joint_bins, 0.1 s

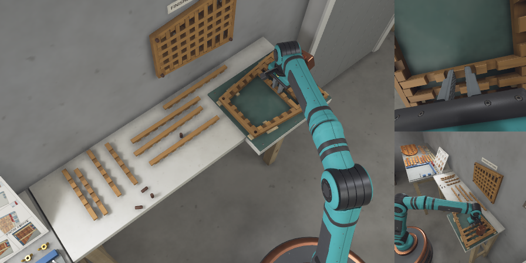R joints 34 18 84 0 78 63, 698 -438 34, 0 0 -100, 99 -12 0, 20. Camera 268 433 1419, 33 -32 -89, -70 -71 -1

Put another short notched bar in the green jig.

128 128 128 128 128 128 81
